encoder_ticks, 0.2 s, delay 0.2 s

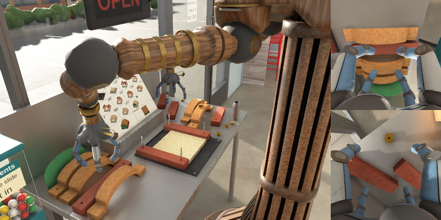R joints 56 64 -90 69 65 -81 -90, 743 -484 62, 0 0 -100, -25 97 0, 185, tips 0 -102 179, 102 0 179, 0 102 179, -101 0 179. L joints 69 95 -119 112 83 -61 -1, 566 428 156, 0 0 -100, -71 71 0, 90, tips 0 55 179, 54 0 179, 0 -55 179, -55 1 179. Torso joints 451. Base. Camera -125 1025 787, 47 -77 -43, -86 -50 -4
2690,2774,1022,2835,2792,1132,1028,185,0,-102,179,102,0,179,0,102,179,-101,0,179,2835,3128,689,3326,2992,1357,2033,90,0,55,179,54,0,179,0,-55,179,-55,1,179,451,0,0,2048

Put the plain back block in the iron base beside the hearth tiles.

2658,2792,1050,2806,2802,1108,1144,153,0,-88,179,82,0,179,0,83,179,-83,0,179,2834,3127,688,3325,2991,1358,2033,89,0,54,179,54,0,179,0,-55,178,-55,0,179,452,0,0,2048
